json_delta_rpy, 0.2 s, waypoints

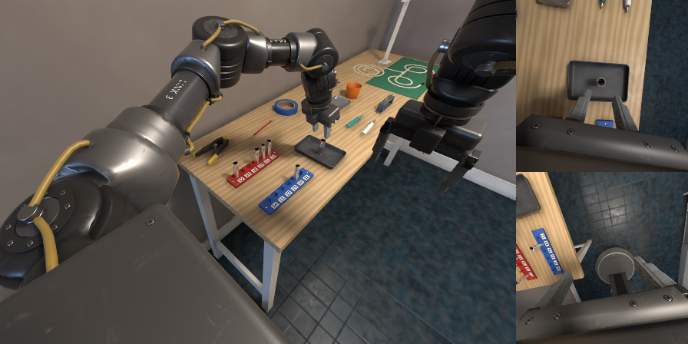R 521 68 267, 0 0 -100, 0 -100 0, 110. L 714 349 122, 35 -4 -94, -13 -99 0, 39. Camera 108 57 572, 50 49 -71, 70 -72 0

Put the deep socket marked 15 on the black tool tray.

{"right": {"position": {"x": 0.2, "y": -0.2, "z": 0.0}}, "left": {"position": {"x": -26.0, "y": -5.8, "z": 41.7}, "rotation": {"roll": 0.0, "pitch": 0.3, "yaw": -0.1}}}
